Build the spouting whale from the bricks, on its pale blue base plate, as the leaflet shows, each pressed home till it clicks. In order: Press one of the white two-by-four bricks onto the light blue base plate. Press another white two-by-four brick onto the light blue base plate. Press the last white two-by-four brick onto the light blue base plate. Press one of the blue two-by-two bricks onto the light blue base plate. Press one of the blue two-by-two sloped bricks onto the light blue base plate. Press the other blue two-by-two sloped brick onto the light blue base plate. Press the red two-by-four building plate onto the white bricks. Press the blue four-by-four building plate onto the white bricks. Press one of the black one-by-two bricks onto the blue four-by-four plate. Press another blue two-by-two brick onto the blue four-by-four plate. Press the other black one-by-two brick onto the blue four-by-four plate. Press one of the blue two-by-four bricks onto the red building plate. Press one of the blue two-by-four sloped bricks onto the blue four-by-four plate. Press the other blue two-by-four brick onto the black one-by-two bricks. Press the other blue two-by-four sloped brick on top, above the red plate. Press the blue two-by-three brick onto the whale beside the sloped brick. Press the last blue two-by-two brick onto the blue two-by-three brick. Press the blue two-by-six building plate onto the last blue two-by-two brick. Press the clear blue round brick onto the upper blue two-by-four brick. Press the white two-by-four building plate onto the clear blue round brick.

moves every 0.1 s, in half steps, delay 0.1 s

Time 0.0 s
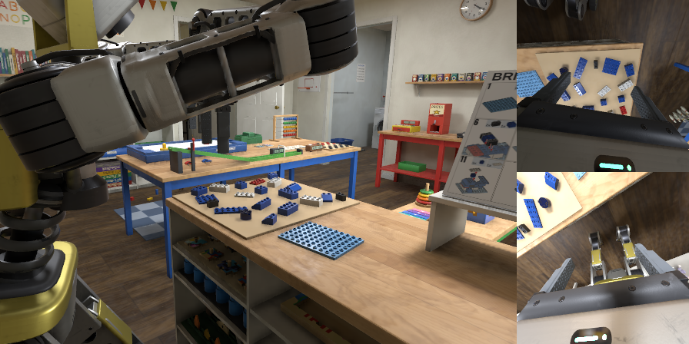C513 R480529411500600500538500408110e519486351 L458530489500600500462500592110e387480501

hold
B500500498
B501500492
B502500483
B503500474
B504500465
L502500499 B504500457
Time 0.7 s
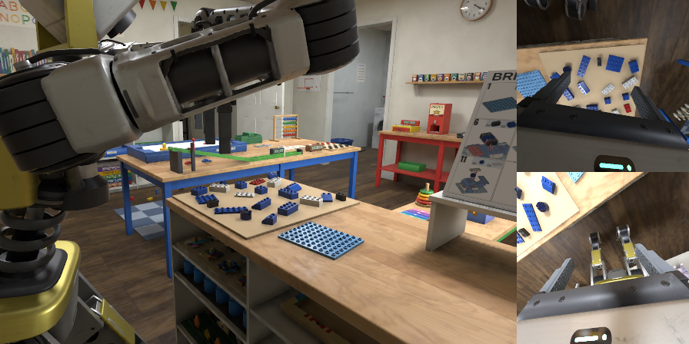C513 R482529407500600500533500406110e517486344 L465530487500600500467500594110e397480503

B505500450
R501500498 B506500444
B507499438
B507499432
B507499427
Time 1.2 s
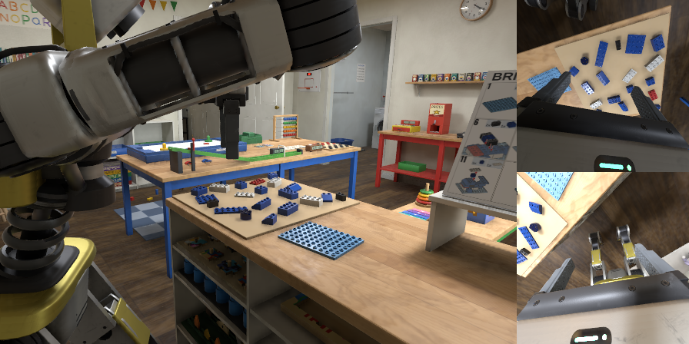C513 R490529394500600500513500401110e510486324 L489530475500600500487500599110e428480505

B508500423
B509500420
B509499418
R501500498 L501500498 B509499417
B508499416
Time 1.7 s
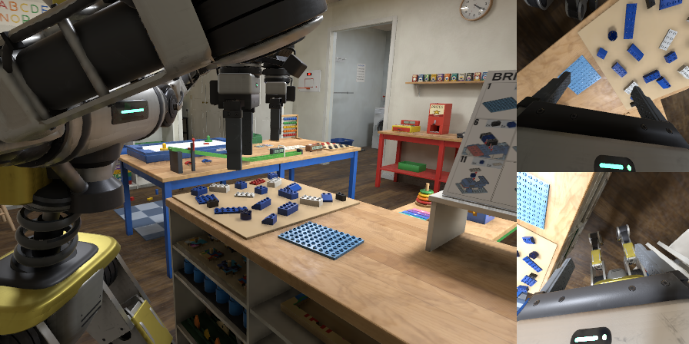C513 R495529374500600500484500401110e494486300 L518530451500600500516500599110e469480498

B508499417
B508499419
B509500421
B508500424
B508500428
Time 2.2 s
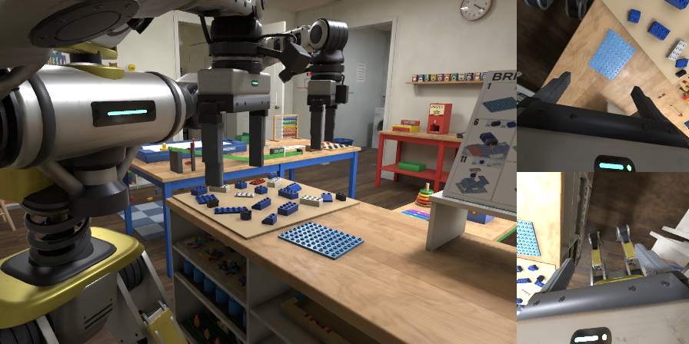C513 R494529352500600500455500411110e471486282 L540530419500600500545500589110e506480478

B507499433
B506499439
B505500446
R499500502 L499500502 B505500453
B505500460
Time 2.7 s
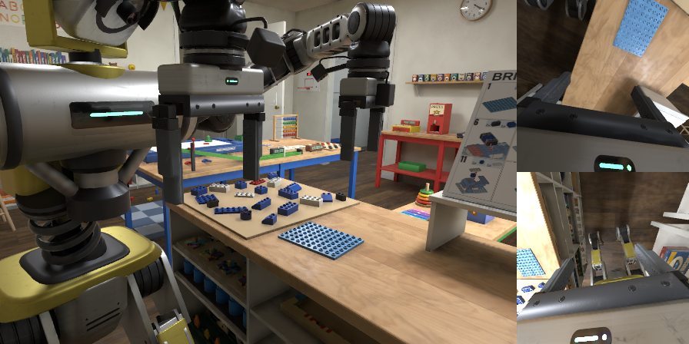C513 R489529336500600500435500424110e452486273 L549530391500600500565500576110e529480458

B504500467
B502500476
L499500502 B501500485
R501500502 L499500504 B500500493
L501500502 B496500498
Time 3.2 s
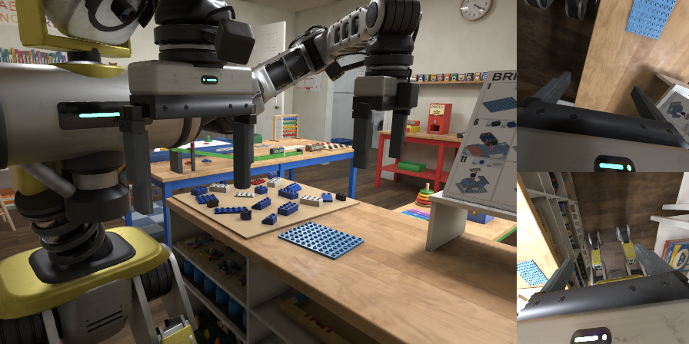C513 R486529330500600500428500430110e445486272 L550530379500600500572500570110e536480449

B486500499
B475500497
B464500494
B454500493
B446501492
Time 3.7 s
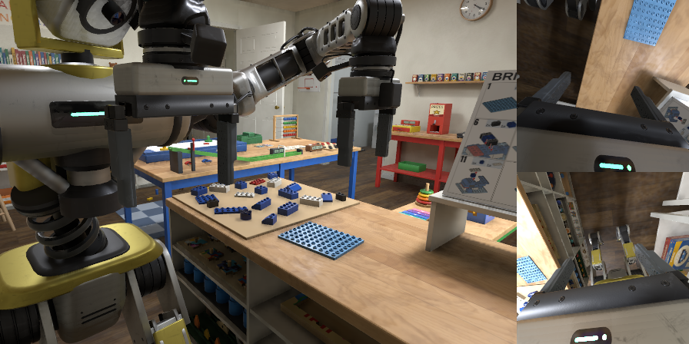C513 R478530338500600500428500431110e433486282 L542530386500600500572500569110e526480459

B440501491
B436501490
B434500490
B433500490
B433500490
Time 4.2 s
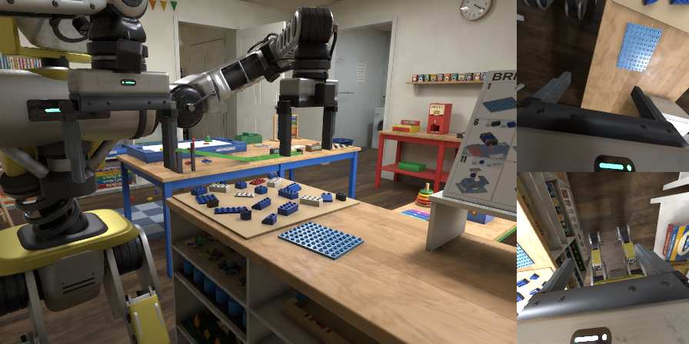C513 R453530361500600500425500434110e406486307 L520530407500600500575500566110e506480480

B435501490
B440501491
B447501492
B455500493
R501500498 B463500495
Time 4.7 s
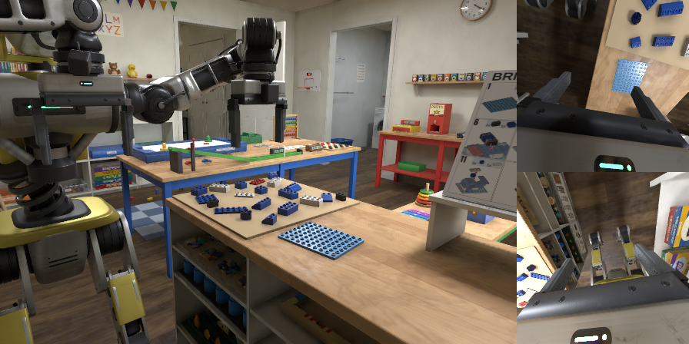C513 R430529384500600500423500436110e383486331 L499530428500600500577500564110e488480500

B473500496
B484500498
hold
hold
hold
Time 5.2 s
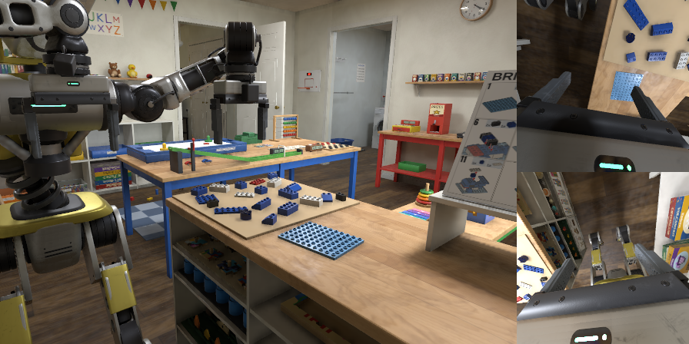C513 R424529391500600500422500437110e377486337 L492530434500600500578500563110e484480506

hold
hold
hold
L502500499498502499500
L505496497497504497500
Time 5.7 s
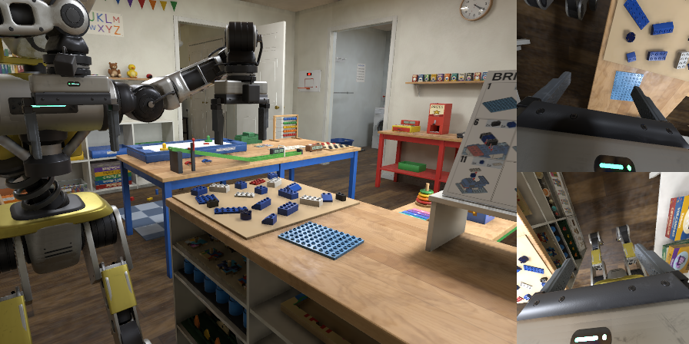C513 R424529391500600500422500437110e377486336 L492530434500600500578500563110e484481506

L509492496495508495500
L516490494492512492500
L521486491488514490500e506526510
L525480490487516488500e508532510
L532476490484520483500
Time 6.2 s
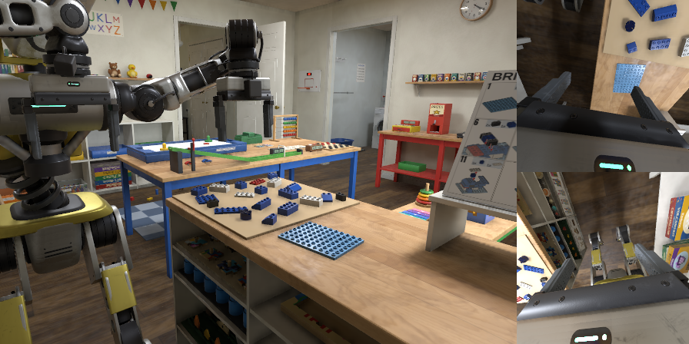C513 R424529391500600500422500437110e377486336 L496527432506599492583499555110e485486508

L536472489483524479500
L541466488482524476500
L544460489480524474500e509556511
L547456494479524469500e511564507
L552452500479524465500
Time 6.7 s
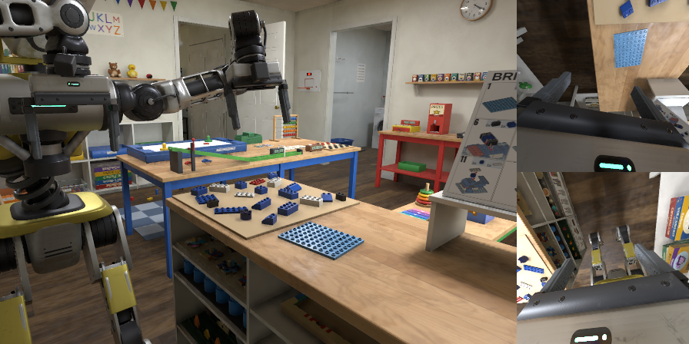C513 R424530391500600500422500437110e377486336 L507518430523593472592489537110e486498511

L555444503480524461500
L559442510480520459500
L561442519481516457500
L562442530483512456500
L564444540486508455500
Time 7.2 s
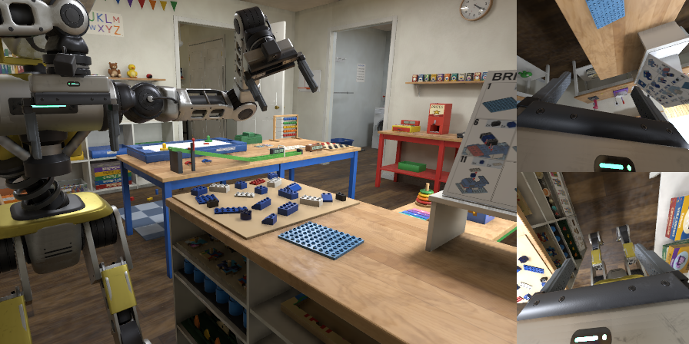C513 R424529391500600500422500437110e377486337 L522503433546573449589460524110e488517509

L565450551487504455500e505582466
L567462560489498458500e507584450
L564474568492492461500e506580441
L562490575495488465500e504572433
L559508579497486472500e500570425
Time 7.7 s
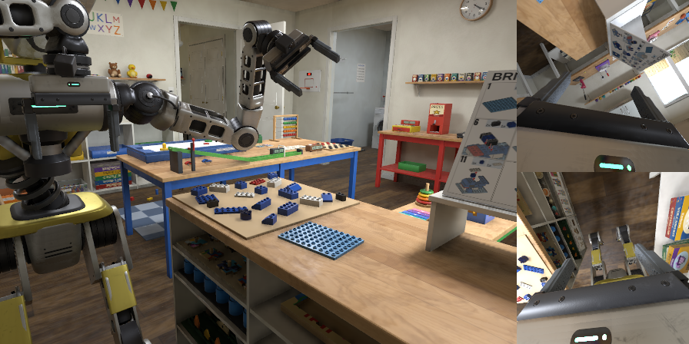C513 R424529391500600500422500437110e377486336 L540492448569545443567432529110e490539495

L556532576501484480500e498564416
L551554570506484487500e494558407
L544576558508486494500e490550400
L537596546510488503500e486540392
L534604543500482515500e488522393
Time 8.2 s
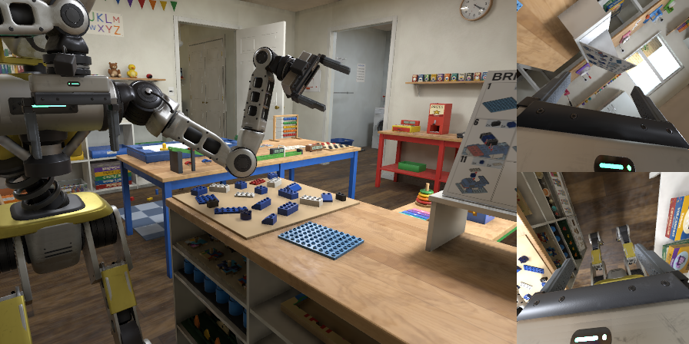C513 R424529391500600500422500437110e377486337 L553506466581536454554423535110e488553470

L535586560478462527500e500494409
L533562582457442536500e513470429
L525552590445432541500e520456443
L515556581440432544500e522448452
L505564566442436546500e520446456
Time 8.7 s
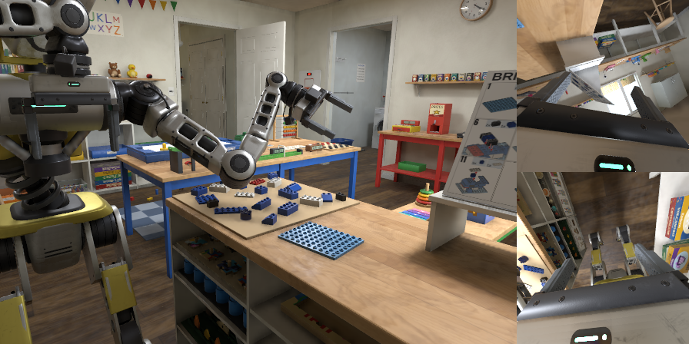C513 R424529391500600500422500437110e377486336 L561526485583549475548457576110e490546451

L494570550444438547500e517444459
L489570539448440546500e514444464
L486564529452440545500e514444473
L483558524459440545500e514444481
L479554517463442546500e512444485
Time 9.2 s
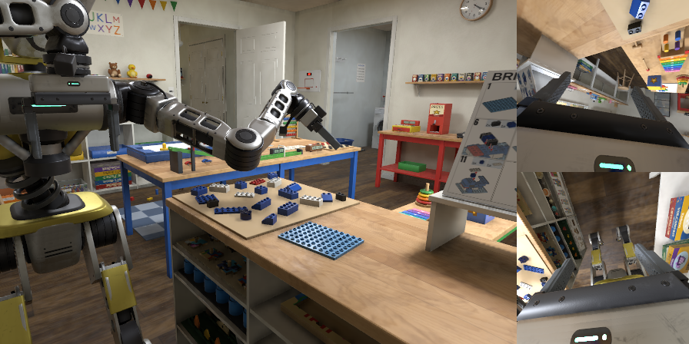C513 R424530391500600500422500437110e377486336 L559544495567573488503514599110e494531442

L474548512469446543500e510444486
L472540505474452541500e507448489
L471532498479456538500e505452491
L472528496484460537500e504450493
L473522493489464534500e504450495
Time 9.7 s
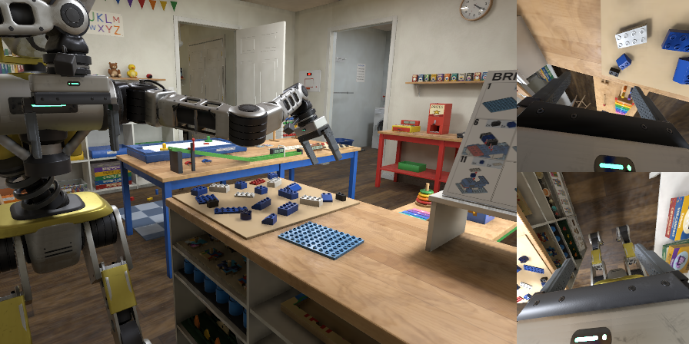C513 R424529391500600500422500437110e377486336 L552555497540591492451529582110e496517440

L475514491492468531500e502452494
L475508491494472528500e502460499
Re500496500 L479504494497474526500e500464500
L481502495500478523500e498460499
L485500496503480519500e498468499
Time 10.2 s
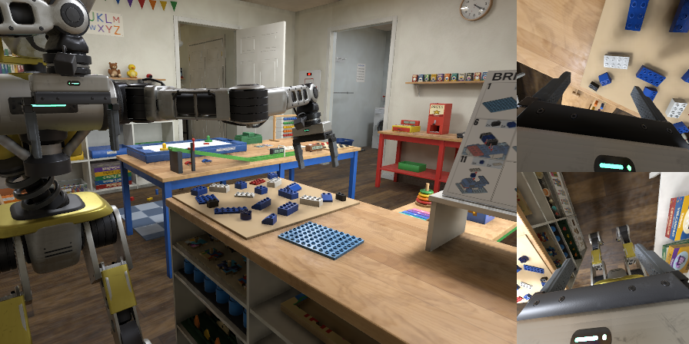C513 R424529391500600500422500437110e377486337 L546558495517598494424517563110e496506439

L487494494503484518500e499472502
L488494497503486513500e498472501
L490494499503488511500e498478501
L494494498504490509500e498482501
L496494499502492507500
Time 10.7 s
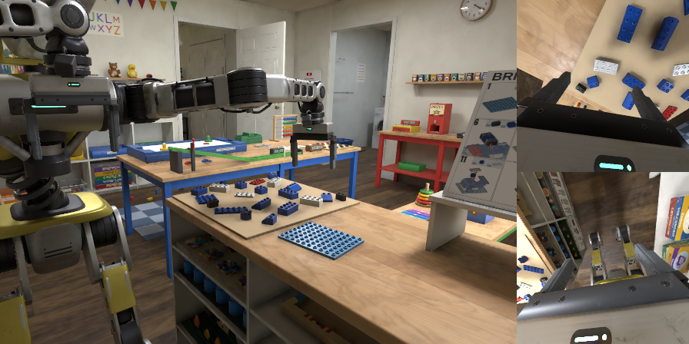C513 R424529391500600500422500437110e377485337 L543557494504600498415504552110e495499439

L496496501503496505500e499488502
L496496501503498505500
L498498499501498502500
L500500500
hold
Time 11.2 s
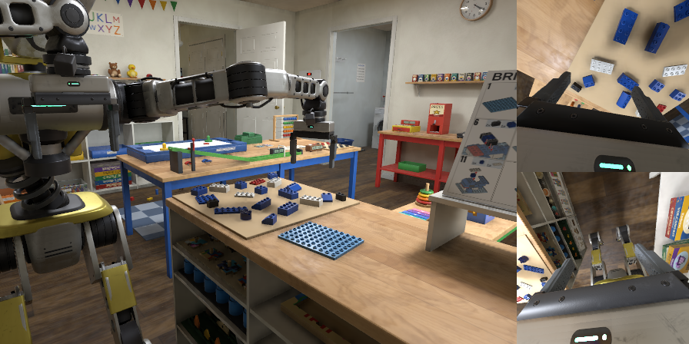C513 R424529391500600500422500437110e377485337 L542556494500600500413500549110e495498439

hold
L502528501498500499472
L502558501
L504584501500502500500e505534504
L504592501
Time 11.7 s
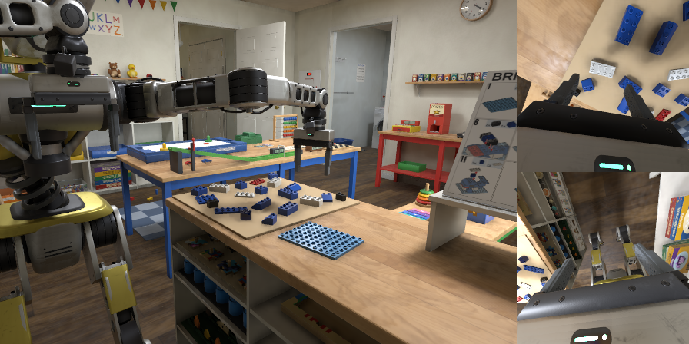C513 R424529391500600500422500437110e377485337 L543567494500600500413500549082e496503440

L504576501500502500500
L501552502
L500526500
hold
hold
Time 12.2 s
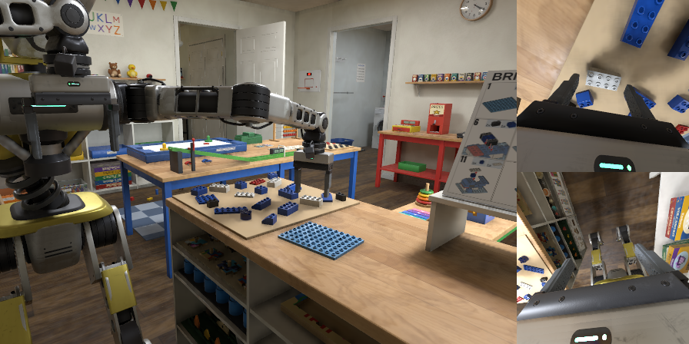C513 R424529391500600500422500437110e377485337 L543579494500600500414500550082e497509441

hold
hold
L500514500
L499528502
L501528502
L502522501
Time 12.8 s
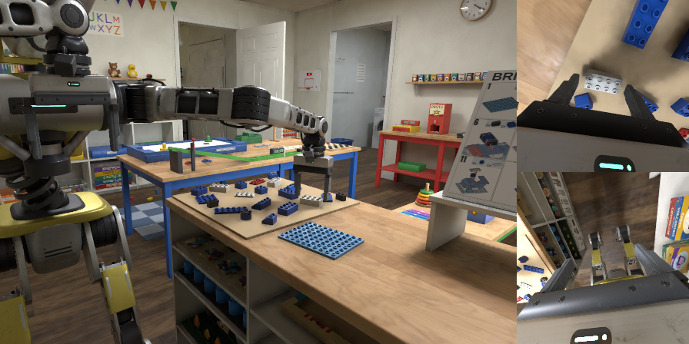C513 R424529391500600500422500437110e377485337 L543583495500600500414500550082e497511442

L500512500
hold
hold
L500500500502500501460
L500500500502500501460
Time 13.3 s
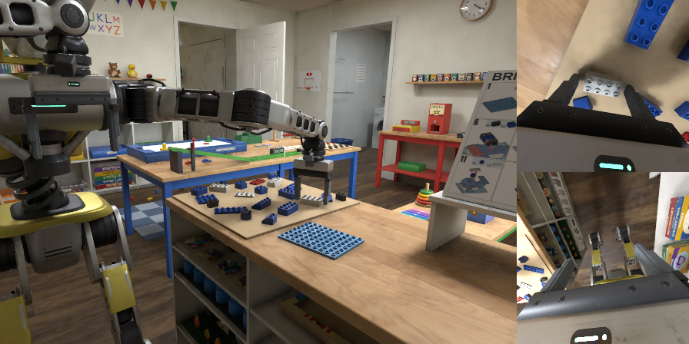C513 R424529391500600500422500437110e377485337 L543585495500600500414500550074e497512442

L500500500501500498460
L500502500500500500490
L500500500500500500490
L500500500500500500490
hold
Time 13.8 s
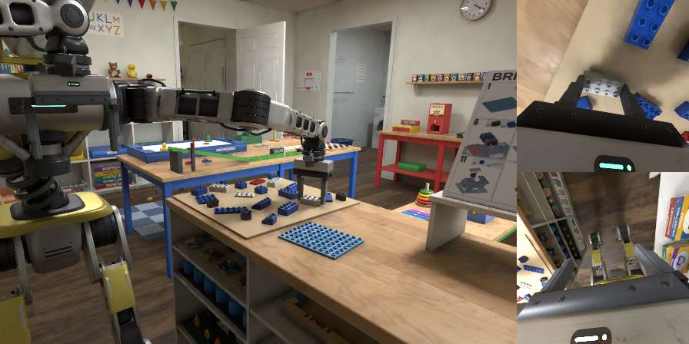C513 R424529391500600500422500437110e377485337 L543585495500600500413500550062e497512442

hold
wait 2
L500472500
L499442496500502500500
L495426474500504500500e490456475
L489430449500506500500e478456452
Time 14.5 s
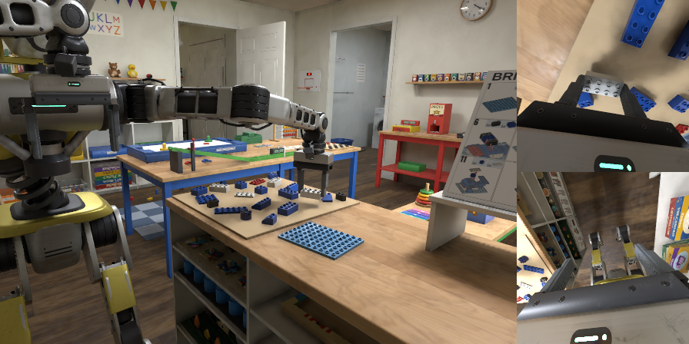C513 R424529391500600500422500437110e377485337 L543575493500600500414500551062e496507439

L482450414500510500500e462466427
L475472387499514502500e449480413
L474488375499516502500e440488411
L474496375500516500500e435492418
L472504374500516500500
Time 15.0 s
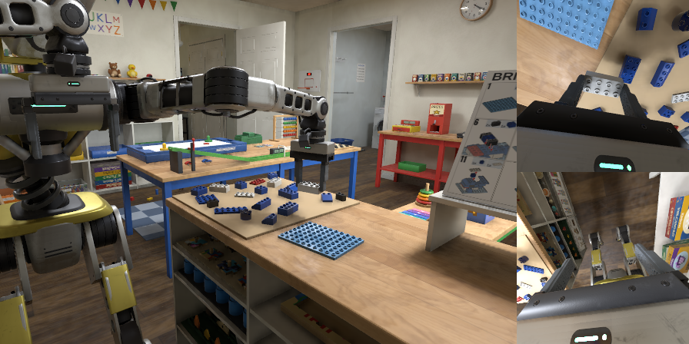C513 R424529391500600500422500437110e377485337 L537567464501600501421500562062e482501417

L474512377499516502500
L476532390499514502500
L481548410498510501500
L488552445498508499500
L495544474
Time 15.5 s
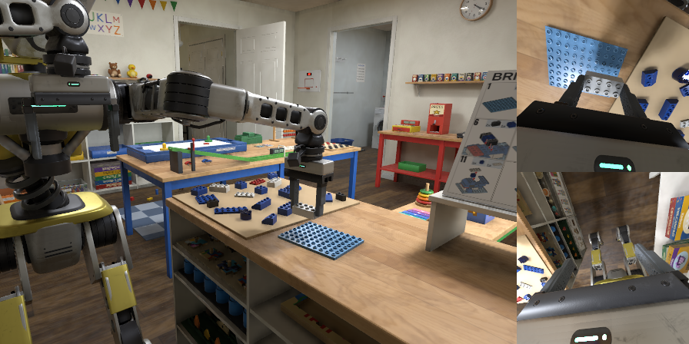C513 R424529391500600500422500437110e377485337 L531576438500600500429500570062e469506405

L498526491500502500500
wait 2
L499500502
hold
L502504501
L504510499
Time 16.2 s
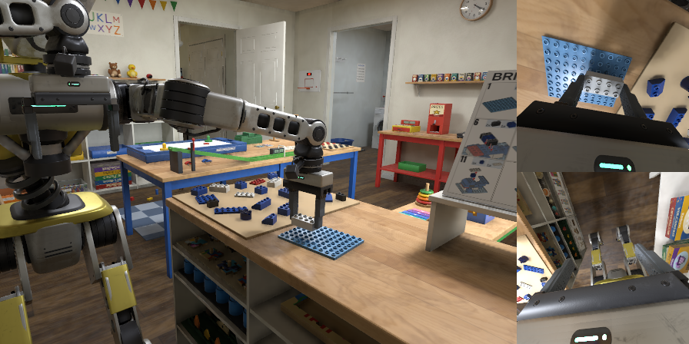C513 R424529391500600500422500437110e377485337 L531579437500600500429500571062e468508405

L502516499e505502504
L501520498
L500516500
L500512500
L499508498
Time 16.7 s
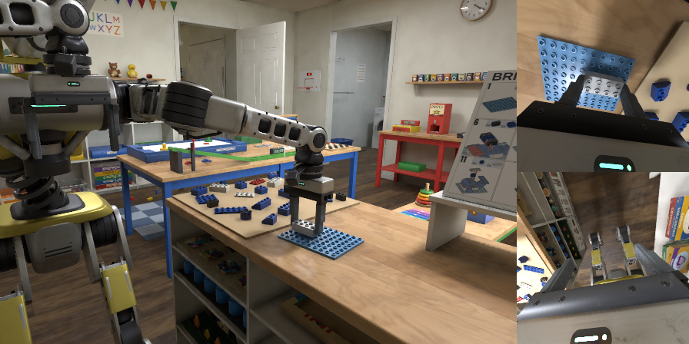C513 R424529391500600500422500437110e377485336 L531584437500600500429500571062e469510405

L497506495
L497504495
L497502497
L499502502
L503502505
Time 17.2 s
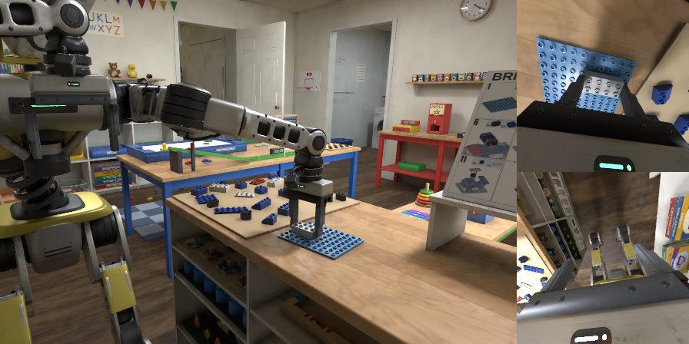C513 R424529391500600500422500437110e377485336 L531584436500600500429500571062e469510405

L504502501
L502502494
L499508496
L498514501
L499524502
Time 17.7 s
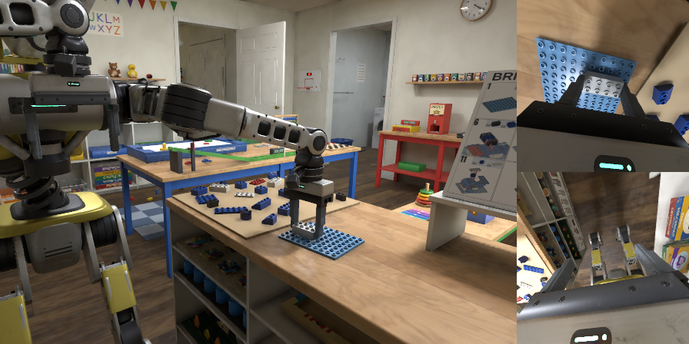C513 R424529391500600500422500437110e377485337 L531584436501600500429500571062e469511405

L499532502
L499536502
L498534501
hold
hold
